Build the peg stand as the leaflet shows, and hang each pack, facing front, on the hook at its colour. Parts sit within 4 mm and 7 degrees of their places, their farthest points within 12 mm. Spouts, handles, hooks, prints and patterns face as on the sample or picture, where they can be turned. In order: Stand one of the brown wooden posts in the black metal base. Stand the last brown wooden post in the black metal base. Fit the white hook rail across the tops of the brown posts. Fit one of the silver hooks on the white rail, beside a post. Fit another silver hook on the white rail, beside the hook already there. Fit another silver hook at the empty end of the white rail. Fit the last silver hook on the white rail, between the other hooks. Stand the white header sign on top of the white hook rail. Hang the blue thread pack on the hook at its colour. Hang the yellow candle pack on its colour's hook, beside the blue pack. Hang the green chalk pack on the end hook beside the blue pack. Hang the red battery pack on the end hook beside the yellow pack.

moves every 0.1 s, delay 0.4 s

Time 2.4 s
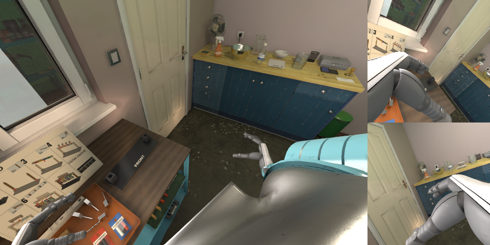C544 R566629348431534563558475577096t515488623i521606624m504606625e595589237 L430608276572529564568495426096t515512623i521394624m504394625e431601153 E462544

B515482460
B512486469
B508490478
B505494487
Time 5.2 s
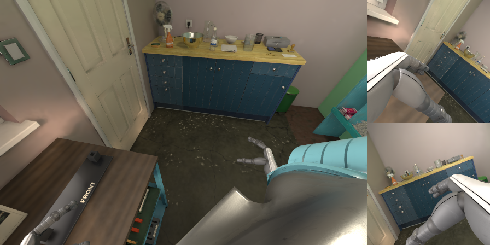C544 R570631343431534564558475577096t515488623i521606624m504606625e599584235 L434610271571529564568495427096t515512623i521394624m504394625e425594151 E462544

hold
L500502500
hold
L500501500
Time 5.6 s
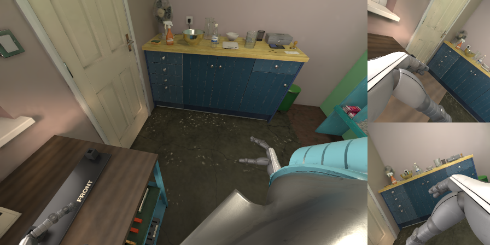C544 R571628341431534564558475577096t515488623i521606624m504606625e601583233 L435607269571529564568495427096t515512623i521394624m504394625e425594149 E462544

E503500
E519503
E546507
E578512
E608516
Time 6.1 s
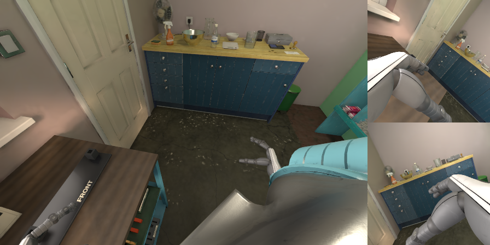C544 R571629341431534564558475577096t515488623i521606624m504606625e600583233 L435608269571529564568495426096t515512623i521394624m504394625e424594149 E462544

E632520
E648522
E653523
E647522
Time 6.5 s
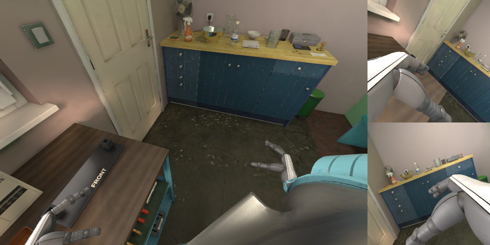C546 R587628329442534574570475567096t515488623i521606624m504606625e600583218 L442607280581529552555495417096t515512623i521394624m504394625e413593162 E471545

E631519
E606515
E574511
hold
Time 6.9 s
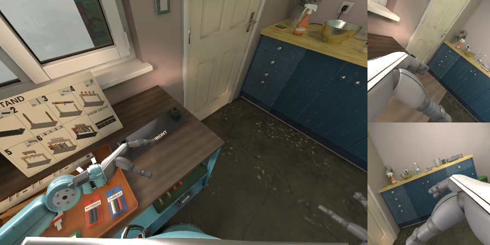C550 R625627274486534593594475524096t515488623i521606624m504606625e580581171 L474606304596529505507495400096t515512623i521394624m504394625e390592216 E501550

hold
hold
hold
hold
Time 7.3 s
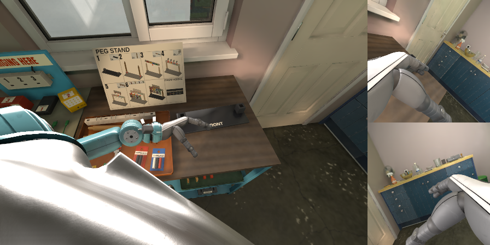C555 R628625200540534585591475468096t515488623i521606624m504606625e534580139 L519604308582529451450495413096t515512623i521394624m504394625e401590281 E534555

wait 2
L499492504503505501500t500496501i500504501m500504500
L497487507506510503500t500490501i500510501m500510500
L491494511508513505500t500489501i500512501m500512500
L486505512510514507500t500487500i500512500m500512500e493469537
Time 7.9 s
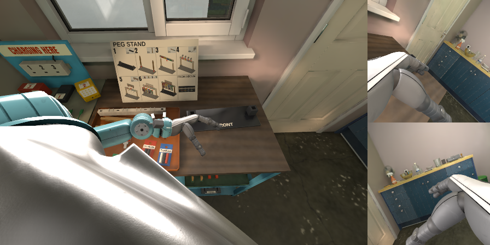C556 R626625192545534583589475462096t515488623i521606624m504606625e528580137 L523604307579529446445495417096t515512623i521394624m504394625e404590288 E538555

L482512511512514506500t500488500i500511500m500512500e495477522
L480513508513514505500t500488500i500511500m500512500e496488508
L478514505513514504500t500487500i500511500m500512500
L477514504514514503500t500488500i500511500m500512500
